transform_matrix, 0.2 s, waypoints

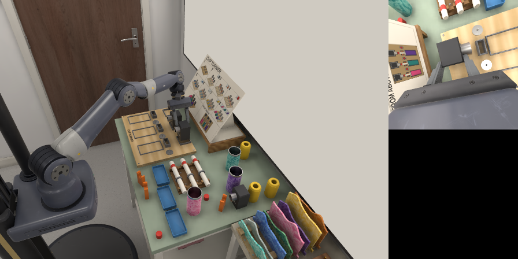R 638 225 116, 0 -49 -87, -100 0 0, 50. Base. Camera 260 -776 977, 31 70 -65, 93 -37 5
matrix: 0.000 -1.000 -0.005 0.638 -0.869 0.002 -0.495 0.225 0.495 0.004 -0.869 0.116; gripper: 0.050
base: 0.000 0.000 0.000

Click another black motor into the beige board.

matrix: 0.000 -1.000 -0.004 0.637 -0.868 0.002 -0.497 0.224 0.497 0.004 -0.868 0.114; gripper: 0.040
